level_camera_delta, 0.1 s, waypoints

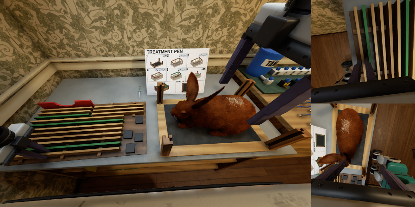R 209 190 183, 0 100 0, 4 0 -100, 128. L -503 504 126, 0 100 0, -8 0 100, 15. Base. Head -3 50. Camera 1348, 0 76 64, 100 0 0

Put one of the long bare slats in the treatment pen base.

R501501500501500500500 L500507500500500500500 B500500500 E500499
